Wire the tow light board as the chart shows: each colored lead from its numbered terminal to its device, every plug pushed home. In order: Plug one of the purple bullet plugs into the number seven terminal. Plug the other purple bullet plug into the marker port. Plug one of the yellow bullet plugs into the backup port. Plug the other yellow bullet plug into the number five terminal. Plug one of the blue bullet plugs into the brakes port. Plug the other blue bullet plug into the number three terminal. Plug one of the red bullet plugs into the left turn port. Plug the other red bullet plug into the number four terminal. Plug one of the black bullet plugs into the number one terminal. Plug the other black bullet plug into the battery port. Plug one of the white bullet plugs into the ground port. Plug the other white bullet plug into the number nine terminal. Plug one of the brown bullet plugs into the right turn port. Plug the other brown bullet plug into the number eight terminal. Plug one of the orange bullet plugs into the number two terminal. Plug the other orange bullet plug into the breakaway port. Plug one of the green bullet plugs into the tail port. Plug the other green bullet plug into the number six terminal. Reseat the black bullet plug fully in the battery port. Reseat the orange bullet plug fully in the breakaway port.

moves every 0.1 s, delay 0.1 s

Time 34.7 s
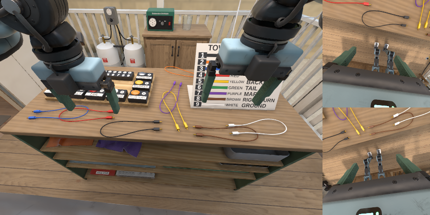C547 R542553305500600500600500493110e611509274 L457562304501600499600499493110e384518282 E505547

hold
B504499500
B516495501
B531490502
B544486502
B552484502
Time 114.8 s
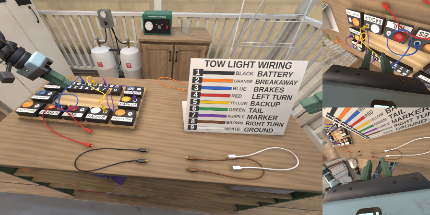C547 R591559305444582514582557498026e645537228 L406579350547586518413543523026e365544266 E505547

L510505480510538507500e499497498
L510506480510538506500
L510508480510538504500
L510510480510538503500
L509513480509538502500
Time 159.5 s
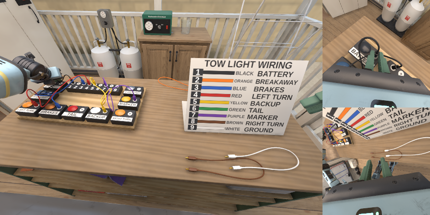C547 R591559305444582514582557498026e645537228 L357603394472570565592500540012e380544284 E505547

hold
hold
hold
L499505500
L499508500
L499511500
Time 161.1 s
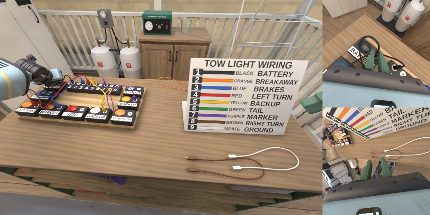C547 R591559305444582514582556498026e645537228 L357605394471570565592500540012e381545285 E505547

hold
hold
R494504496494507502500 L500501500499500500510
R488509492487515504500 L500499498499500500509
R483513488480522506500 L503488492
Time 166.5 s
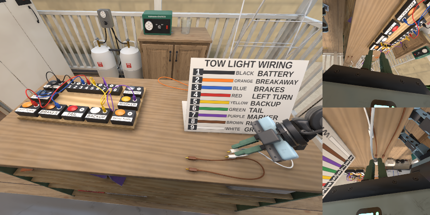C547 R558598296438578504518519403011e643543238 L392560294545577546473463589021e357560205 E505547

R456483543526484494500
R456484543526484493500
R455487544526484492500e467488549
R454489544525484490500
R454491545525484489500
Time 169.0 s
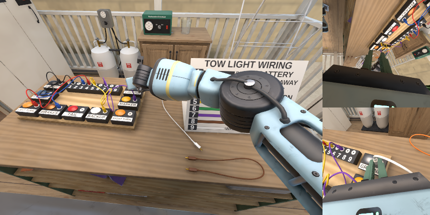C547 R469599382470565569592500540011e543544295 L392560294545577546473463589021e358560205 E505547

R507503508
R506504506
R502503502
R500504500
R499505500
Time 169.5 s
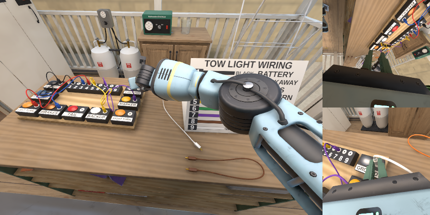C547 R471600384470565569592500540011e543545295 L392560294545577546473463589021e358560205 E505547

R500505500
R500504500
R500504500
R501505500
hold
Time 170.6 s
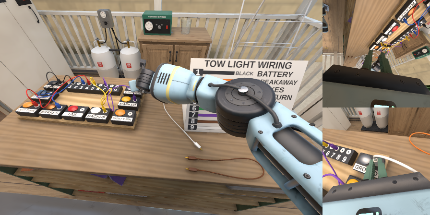C547 R471604384469565570592500540011e542548295 L392560294545577546473463589021e358560205 E505547

R501514500
R501514500
R501513500
hold
hold
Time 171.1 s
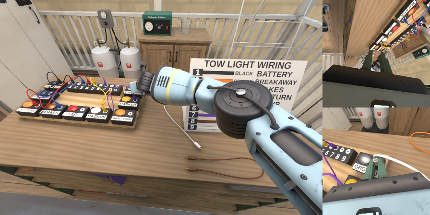C547 R471605385469563571591500541011e541549295 L392560295545577546473462589021e358560206 E505547

R501507500
R501502500
R501501500
hold
hold
hold
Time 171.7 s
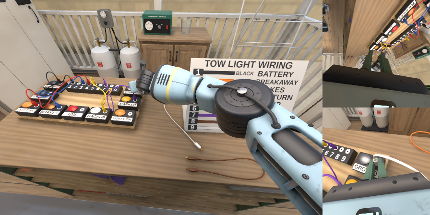C547 R471605384469565570591500540011e542548295 L392560294545577546473463589021e358560205 E505547

R501500499499500500510 L516503501498503502505
R502498498 L533507502497507504500e495491514
R504487493 L548509504496511505500e493485526
R506472488 L557510505495513505500e492478536
R506454487e521460503 L561511505494514505500
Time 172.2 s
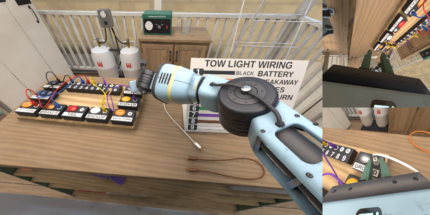C547 R472603383469565569591501540021e544546295 L404562295545580539483465592026e356556211 E505547

R505444489 L561513504494514505500
R503435493 L561512505495514504500
R502436495 L561512505495515504500
R504435496499500500500 L561511505495515503500
R509437494498500501500 L562511505494515503500e526466568
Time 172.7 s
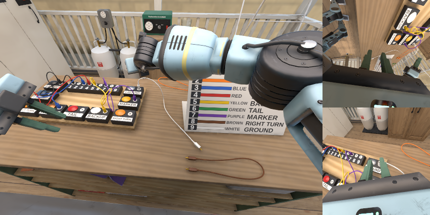C547 R474573378469565569592501540021e553526295 L437569298546587518511475596026e355538239 E505547

R521443487496501503500 L562511505494515502500
R532451480494501505500 L562510506495515502500
R543460474492502507500 L562510506495515501500
R549470470490502508500 L562510505494515501500e552486556
R552479468489502508500 L561511505494514500500e558492551
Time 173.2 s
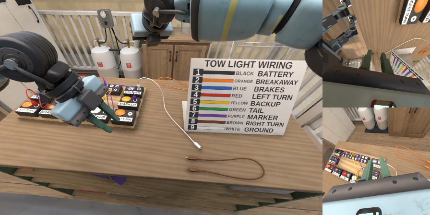C547 R487544370466569564592510538021e569510291 L470575301544590495538486591026e374524275 E505547

R554485466489503508500 L561511505494514500500e558500545
R555490466489503508500 L560512505495515499500e560506539
R556495465488503508500e557504474 L560516505494515499500
R557496465487503507500e553505471 L559519506494514498500
R557498465487503507500e550509469 L557522505495513498500
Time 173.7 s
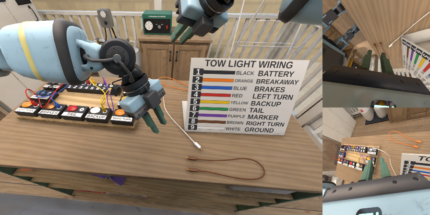C547 R516535352458574552591530529021e601508280 L503581304539588473562496578026e407524299 E505547

R557502465487503507500 L553530505495513497500
R557503465487504506500 L549536504495512497500
R556503465487504506500 L540544504496509498500
R556505465487504506500e535516462 L531549504497507498500
R556507465487504505500e532517460 L517544503
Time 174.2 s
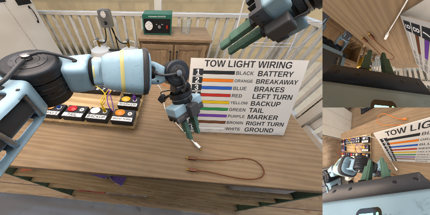C547 R546535333452579538587546515021e625515262 L530598306535583456578500563026e438541307 E505547

R557508465486504505500e528520461 L507534501500501499500
R556511466486503505500e524520461 L501518501
R555515466486503504500 L499507501500500500500
R554521467487504504500
R550529470488504503500 L500500500
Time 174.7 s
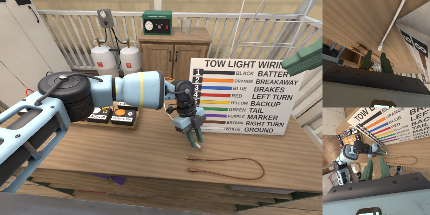C547 R576539314446581522583556498021e640526241 L535613307535582454580500560026e445551306 E505547

R535531480491503502500
R519529489
R507519496
R502507499499500500500
hold
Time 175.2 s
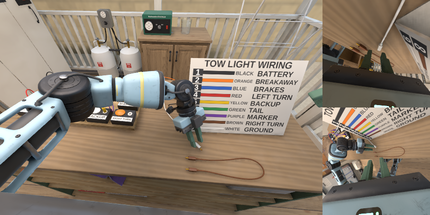C547 R591553305444582514581558487021e645534229 L535613307534582454580500560026e445551306 E505547

hold
L501503502500499500500
L503506504500498500500
L502512504500498500500
L501516502
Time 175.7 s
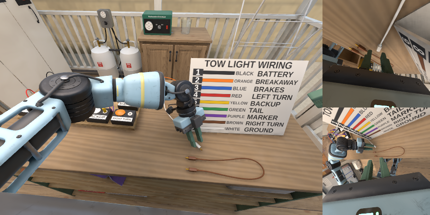C547 R591553305444582514581558487021e645534229 L535614308535582454579500561026e446552306 E505547

L500514500
L500509500
hold
hold
L500501500501500500474
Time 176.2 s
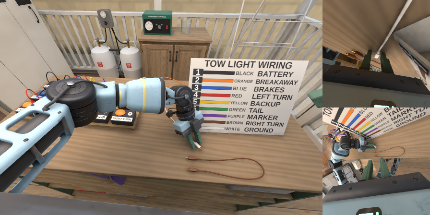C547 R591553305444582514581558487021e645534229 L535620308536582454579500562026e447555305 E505547

hold
hold
L501501501500500500500
hold
hold
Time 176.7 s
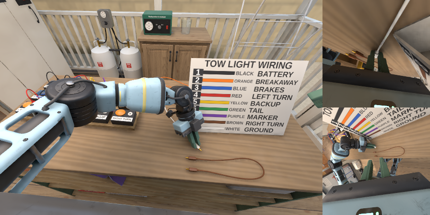C547 R591553305444582514581558487021e645534229 L535620308535582455579500562011e447555305 E505547

hold
L501498501
L501493501
L500484500
L499476500
L496467502501500501500
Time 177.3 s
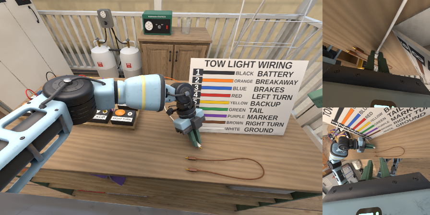C547 R591553305444582514581558487021e645534229 L535615308535582455579500562011e446553306 E505547

L491460507504500502500e491469503
L480457517509501504500e484461502
L469460526514501505500e478459500
L460466533517502507500
L455473539519502509500
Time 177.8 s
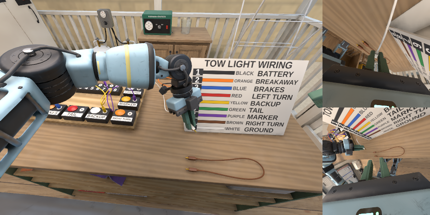C547 R591553305444582514581558487021e645534229 L525595317530590469580495560011e439537307 E505547

L452481541520502510500
L451484542521502510500
L450487543522503511500e476474491
L449490544522503512500e477477490
L449491544522502512500e479482491
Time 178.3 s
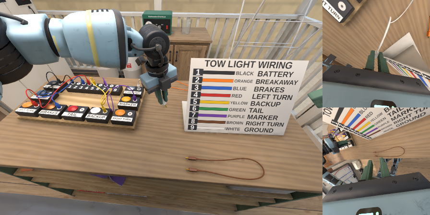C547 R591553305444582514581558487021e645534229 L499586339511599505584488553011e425521303 E505547

L449493544521502512500e480486491
Re499499500 L448494545521502513500
L449496544521502513500
L450493544521502513500
L449501542520502514500
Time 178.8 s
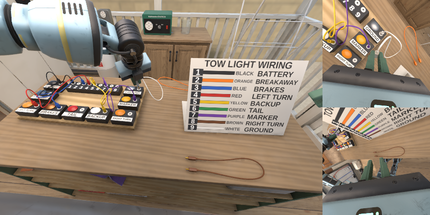C547 R591553305444582514581558487021e645534229 L471582363489590542589489545011e415513298 E505547

L449502543520501514500
L450507542520501514500e487515501
L453518539519501513500e487526505
Re500501501 L459527534516500512500e493530506
L474530523511500508500
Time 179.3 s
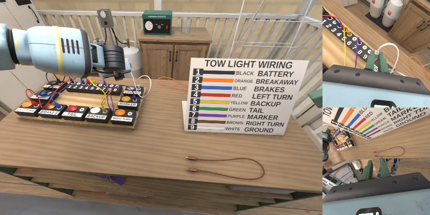C547 R591553305444582514581558487021e645534229 L444587384471565570591498540011e407519298 E505547

L488529511505500504500
L497519503502500501500
hold
hold
hold
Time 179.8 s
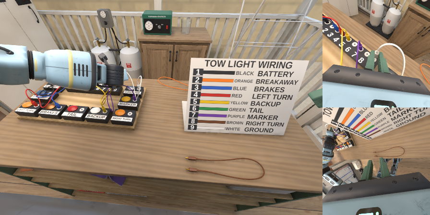C547 R591553305444582514581558487021e645534229 L439596388467558575592500540011e408528300 E505547

L500504502
L499508503
L499511502
L500511500
L500509500
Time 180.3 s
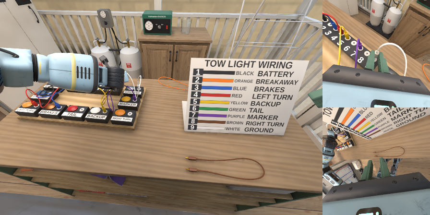C547 R591553305444582514581558487021e645534229 L439600389467558575592500540011e408529300 E505547

L500507500
L500505500
L500505500
L500504500
L500504500
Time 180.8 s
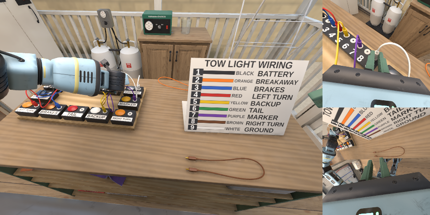C547 R591553305444582514581558487021e645534229 L439603389467558575592500540011e409532301 E505547

L500504500
hold
hold
L500506500
L500509500
L500511500
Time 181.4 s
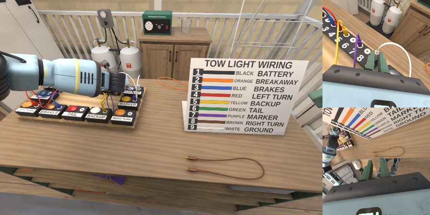C547 R591553305444582514581558487021e645534229 L439604389467558575591500540011e409532301 E505547

L500512500
L500515501
L500517501
hold
L500513500498501499500
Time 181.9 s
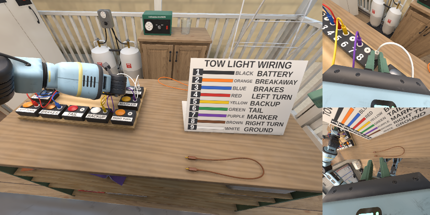C547 R591553305444582514581558487021e645534230 L439606389466556576591500541011e410534302 E505547

hold
hold
L500507500
L500502500
L500501500
hold
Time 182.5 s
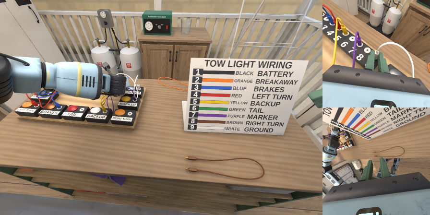C547 R591553305444582514581558487021e645534229 L439606389467557576592500540011e409534301 E505547

hold
hold
R487508499494507502505 L500501500499500500510
R473517496488514504500 L501499498
R460525494483521507500 L504489491
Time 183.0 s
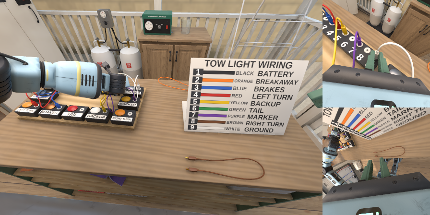C547 R589554304444582513579558482025e645534229 L439606389467557575592500540011e409534301 E505547

R453529493480525508500 L507475484
R449532492478526508500e499500510 L506458483
R449533492477526508500e498499515 L504447486500499498500
R449532492477526509500e496499518 L497446482499494490500
R449533493476526508500 L490455473497488480500
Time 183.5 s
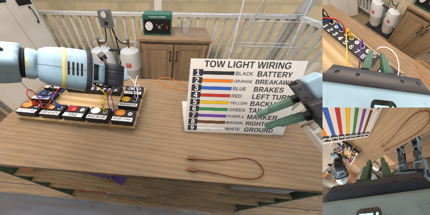C547 R565569301438578510553551432026e644535234 L441590383468558575592499540021e405523298 E505547

R450532493477525507500 L485464466497483473500e464483474
R451536493477525507500 L483478461496480470500e464490473
R455540493478522507500 L483487459495478470500e464499473
R461545494480519506500 L483491458493476471500e465505473
R469550496484515504500 L482491456492474472500e466506471
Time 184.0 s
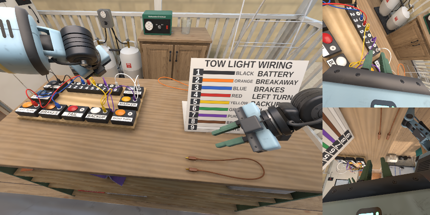C547 R539588296432573507509518402026e639536249 L435572364477575562566465566021e387516284 E505547

R477552497489511503500 L481491454492473473500e468506469
R487546498494507502500 L480490450491472474500e469509467
R495534500497504501500 L479489448489471476500e470511465
R499518501 L477488446488470478500e472510462
R500507500 L477489446488471480500e475513462
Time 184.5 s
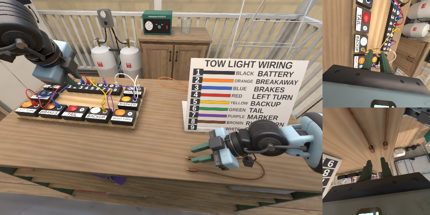C547 R528611295430571506491500400026e632543262 L425566339492590542506458591021e370520267 E505547

L481490454489476485500e480517470
L486493466491482490500e486518480
L492497483495490495500e494509490
R501501501 L497500495
hold
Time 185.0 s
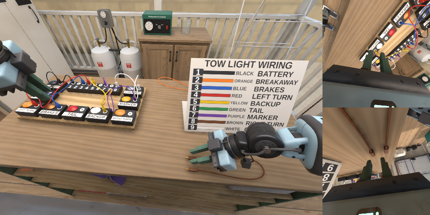C547 R528613294430571506491500400026e631544262 L416562318501596526463476590021e361527253 E505547

hold
R503502502500499500500
R505505505
R504511504
R502516502
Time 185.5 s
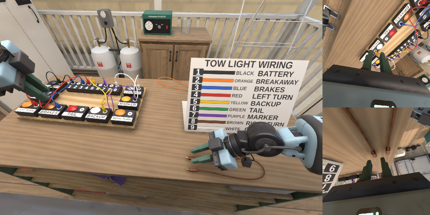C547 R529614296430571506492500400026e632545262 L416561318501597526463476590021e361527253 E505547

R500514500
R500509500
R500504500
hold
R500503500500500500474
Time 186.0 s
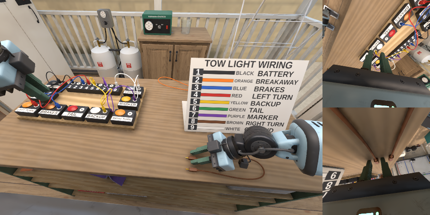C547 R530619296429571506492500400026e631548262 L416561318501597526463476590021e361527253 E505547

hold
hold
hold
hold
hold
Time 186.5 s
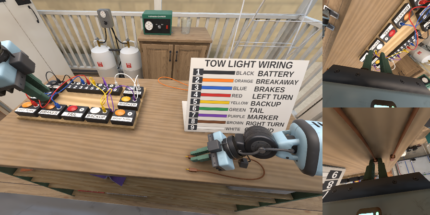C547 R530619297429570507491501400011e631548262 L416562318501597526463476590021e361527253 E505547

hold
R500500497
R500495497
R500485499
R499475500499500500500e502485498
R495466502496503500500
